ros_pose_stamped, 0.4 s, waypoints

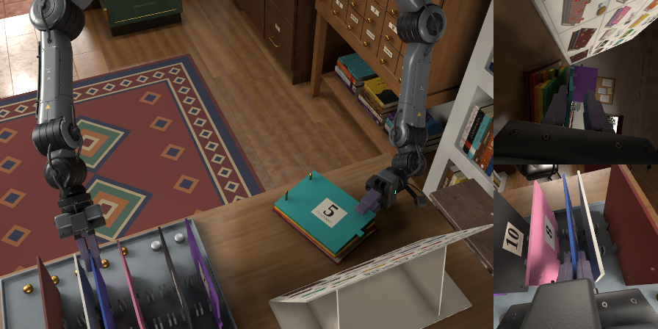R 669 -387 131, 72 26 -64, 34 -94 0, 9. L 503 231 57, 69 -72 -9, 0 -12 99, 29. Base. Camera 1271 -58 1081, -68 1 -73, 3 100 -2
right_pose: {position: {x: 0.6694, y: -0.3870, z: 0.1305}, orientation: {x: -0.893, y: -0.158, z: -0.416, w: 0.074}}
right_gripper: {position: 0.0090}
left_pose: {position: {x: 0.5030, y: 0.2308, z: 0.0571}, orientation: {x: 0.696, y: 0.248, z: 0.278, w: 0.614}}
left_gripper: {position: 0.0288}
base: {forward: 0.0000, left: 0.0000, turn_left: 0.000}

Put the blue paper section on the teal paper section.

right_pose: {position: {x: 0.6694, y: -0.3876, z: 0.2362}, orientation: {x: -0.893, y: -0.158, z: -0.416, w: 0.074}}
right_gripper: {position: 0.0000}
left_pose: {position: {x: 0.4647, y: 0.2710, z: 0.0686}, orientation: {x: 0.695, y: 0.248, z: 0.278, w: 0.615}}
left_gripper: {position: 0.0287}
base: {forward: 0.0000, left: 0.0001, turn_left: 0.000}
